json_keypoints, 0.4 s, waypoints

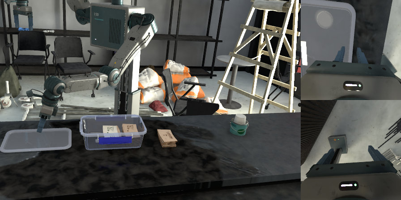R 451 -379 1354, 0 0 -100, 0 -100 0, 110. L 809 159 1010, 23 -24 -94, -71 -71 0, 38. Camera 1599 1148 1639, -82 -45 -36, -51 86 8
{"right": {"points": [451.0, -379.5, 1473.6, 450.8, -314.4, 1353.6, 450.8, -444.4, 1353.6]}, "left": {"points": [780.7, 187.6, 1123.2, 788.3, 139.0, 1010.1, 829.0, 179.6, 1010.0]}}

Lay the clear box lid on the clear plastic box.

{"right": {"points": [450.2, -378.6, 1474.2, 450.0, -313.6, 1354.2, 450.1, -443.6, 1354.2]}, "left": {"points": [780.8, 188.3, 1118.5, 788.7, 139.6, 1005.3, 829.4, 180.3, 1005.3]}}
